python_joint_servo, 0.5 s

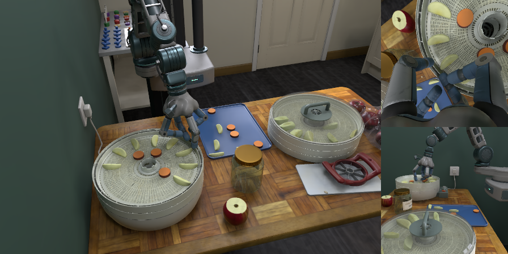R joints 40 -49 20 109 -3 36 171, 609 -18 159, 22 8 -97, -91 -34 -24, 22, tips 0 -45 158, 21 0 125, 0 -4 146, -21 0 125. Torso joints 585. Base. Camera 1352 -114 772, -79 12 -60, 18 98 -5
arm.servo_j([0.689, -0.862, 0.358, 1.911, -0.051, 0.636, 2.990])
arm.gripper.move(0.022)
arm.move_thumb(0.000, -0.045, 0.158)
arm.move_index(0.021, 0.000, 0.125)
arm.move_middle(0.000, -0.004, 0.146)
arm.move_ring(-0.021, 0.000, 0.125)
torso.move(0.585)
base.move(0.000, 0.000, 0.000)

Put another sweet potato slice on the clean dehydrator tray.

arm.servo_j([0.576, -0.980, 0.393, 1.956, -0.067, 0.596, 2.877])
arm.move_thumb(0.000, -0.046, 0.158)
arm.move_index(0.020, 0.000, 0.124)
arm.move_ring(-0.020, 0.000, 0.124)
